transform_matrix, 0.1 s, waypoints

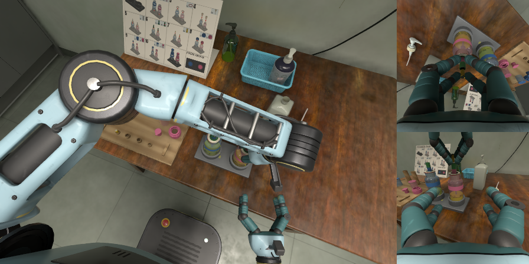R 324 -190 131, 94 33 -7, 33 -94 -1, 81, tips 18 -49 131, 19 49 131, -19 49 131, -19 -49 131. L 433 -123 196, 27 14 -95, -49 87 -1, 5, tips 19 10 132, 19 -11 131, -19 -11 131, -19 10 131. Base. Camera 211 -41 711, 39 14 -91, 36 -93 1
right matrix: 0.069 0.332 0.941 0.324 0.018 -0.943 0.332 -0.190 0.997 -0.006 -0.071 0.131; gripper: 0.081; thumb: 0.018 -0.049 0.131; index: 0.019 0.049 0.131; middle: -0.019 0.049 0.131; ring: -0.019 -0.049 0.131
left matrix: -0.830 -0.487 0.272 0.433 -0.467 0.873 0.140 -0.123 -0.306 -0.011 -0.952 0.196; gripper: 0.005; thumb: 0.019 0.010 0.132; index: 0.019 -0.011 0.131; middle: -0.019 -0.011 0.131; ring: -0.019 0.010 0.131
base: 0.000 0.000 0.000

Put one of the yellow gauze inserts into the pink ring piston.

right matrix: 0.073 0.337 0.939 0.324 0.018 -0.942 0.336 -0.189 0.997 -0.008 -0.075 0.131; ring: -0.019 -0.050 0.131
left matrix: -0.830 -0.487 0.272 0.432 -0.466 0.874 0.139 -0.124 -0.306 -0.011 -0.952 0.191; thumb: 0.019 0.010 0.131; middle: -0.019 -0.004 0.129; ring: -0.019 0.004 0.129
base: 0.000 0.000 -0.001
